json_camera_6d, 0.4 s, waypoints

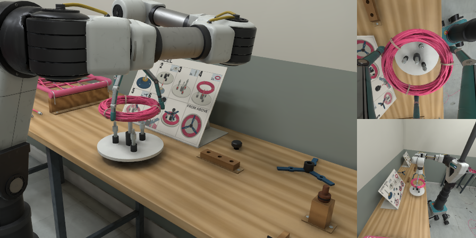R -152 -34 1105, -3 94 35, -99 3 -15, 175, tips 0 -102 196, 89 52 196, -88 50 196. Camera 522, 2 -94 -35
{"arm": {"position": [-0.152, -0.034, 1.105], "rotation": [0.154, 0.350, -0.924, -0.988, 0.030, -0.153], "gripper": 0.175, "thumb": [0.000, -0.102, 0.196], "index": [0.089, 0.052, 0.196], "middle": [-0.088, 0.050, 0.196]}}

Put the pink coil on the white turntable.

{"arm": {"position": [-0.154, -0.034, 1.105], "rotation": [0.153, 0.349, -0.925, -0.988, 0.028, -0.152], "gripper": 0.175, "thumb": [0.000, -0.079, 0.203], "index": [0.063, 0.035, 0.204], "middle": [-0.062, 0.033, 0.204]}}
